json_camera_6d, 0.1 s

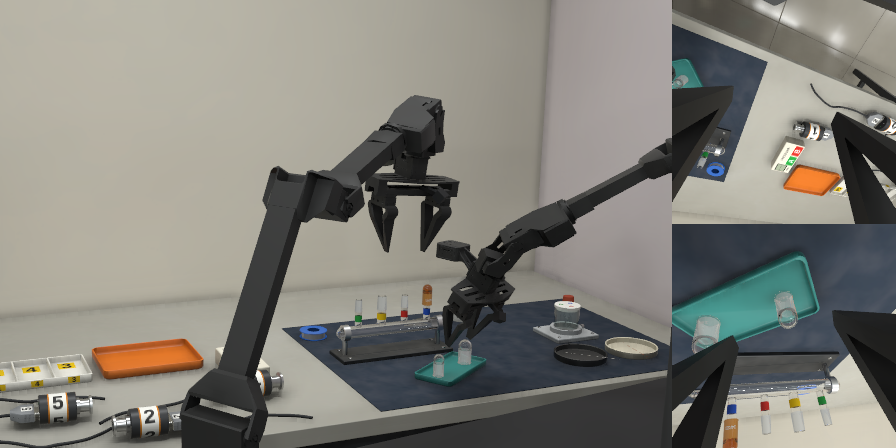R 215 194 1752, -38 81 45, -65 11 -75, 63. L 104 29 1532, -13 97 21, -85 0 -53, 66. Camera 625, 2 -98 -20
{"right": {"position": [0.215, 0.194, 1.752], "rotation": [0.657, 0.574, -0.488, -0.652, 0.109, -0.750], "gripper": 0.063}, "left": {"position": [0.104, 0.029, 1.532], "rotation": [0.511, 0.249, -0.822, -0.849, 0.001, -0.528], "gripper": 0.066}}

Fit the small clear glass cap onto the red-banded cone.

{"right": {"position": [0.214, 0.200, 1.754], "rotation": [0.663, 0.571, -0.484, -0.650, 0.118, -0.750], "gripper": 0.040}, "left": {"position": [0.104, 0.029, 1.532], "rotation": [0.512, 0.248, -0.822, -0.849, -0.001, -0.528], "gripper": 0.066}}
